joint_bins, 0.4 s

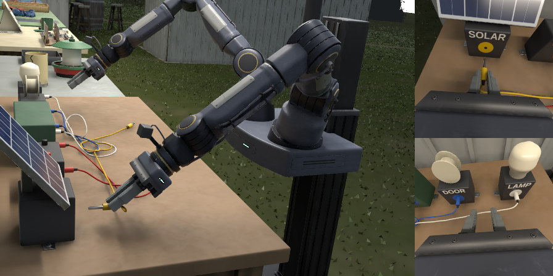R joints 34 37 13 88 24 3 119, 647 -419 119, 77 0 -64, 0 -100 0, 30. L joints 42 49 24 85 45 -4 90, 661 412 53, 77 0 -64, 0 -100 0, 13. Torso joints 512. Base. Camera 858 1315 502, -38 -87 -30, -92 37 9

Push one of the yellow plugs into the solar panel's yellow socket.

128 128 128 128 128 128 128 68 95 135 87 102 145 149 137 0 128 128 128 128
